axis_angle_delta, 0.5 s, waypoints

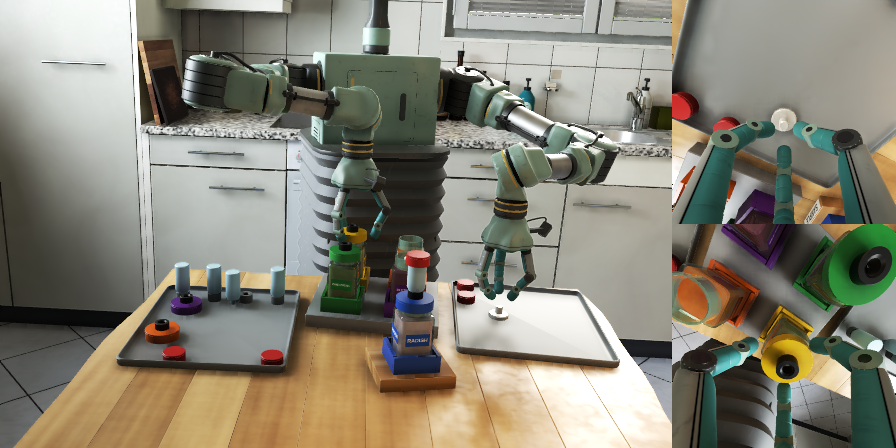R 346 -108 141, 0 0 -100, -24 -97 0, 66, tips 0 -41 147, 36 20 146, -36 21 146. L 483 153 59, 1 0 -100, 71 70 0, 25, tips 0 21 146, 18 -10 147, -18 -10 146. Base. Camera 1587 -380 525, -94 18 -28, 18 98 4

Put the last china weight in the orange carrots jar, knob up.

right position: 0.0 0.0 0.0; rotation: 0.00 0.00 1.00 51.1; gripper: 6.6; thumb: 0.0 0.0 -0.1; index: 0.0 -0.1 0.0; middle: 0.1 -0.1 0.0
left position: 0.0 0.0 0.0; rotation: 0.12 0.01 -0.99 0.7; gripper: 2.5; thumb: 0.0 0.0 0.0; index: 0.0 0.0 0.0; middle: 0.0 0.0 0.0
base: 0.0 0.0 0.0
